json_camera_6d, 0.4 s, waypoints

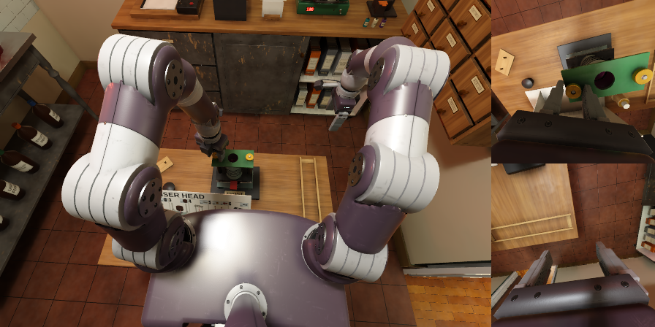R 312 -167 779, 0 45 89, 5 -89 45, 83. L -106 -31 769, 1 45 89, 90 38 -20, 37. Base. Head 3 63. Camera 932, 0 -45 -89
{"right": {"position": [0.312, -0.167, 0.779], "rotation": [-0.999, -0.043, 0.020, 0.047, -0.891, 0.451], "gripper": 0.083}, "left": {"position": [-0.106, -0.031, 0.769], "rotation": [0.435, -0.804, 0.405, 0.900, 0.385, -0.202], "gripper": 0.037}, "base": [0.000, 0.000, 0.000], "head": [0.051, 1.099]}

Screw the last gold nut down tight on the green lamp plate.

{"right": {"position": [0.312, -0.166, 0.779], "rotation": [-0.999, -0.043, 0.019, 0.047, -0.891, 0.452], "gripper": 0.083}, "left": {"position": [-0.106, -0.030, 0.769], "rotation": [0.686, -0.651, 0.325, 0.728, 0.610, -0.314], "gripper": 0.000}, "base": [0.000, 0.000, 0.000], "head": [0.050, 1.097]}
